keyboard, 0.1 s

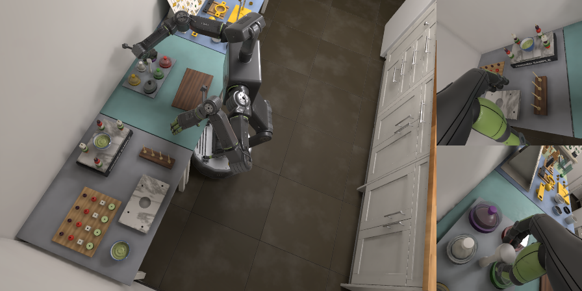R -252 1467 1217, 0 100 0, 35 0 94, 31, tips 18 23 125, 24 69 125, 6 69 126, -10 43 56, -22 42 50. L -3 1207 637, 0 100 1, 98 0 18, 96, tips 15 12 123, 21 -106 124, 4 -106 125, -13 -107 122, -28 -104 102. Base. Camera 1593, 11 91 41, 99 -12 0

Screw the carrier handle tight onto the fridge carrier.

R> q11 z9 ring 0 -1 3 little 0 -2 3
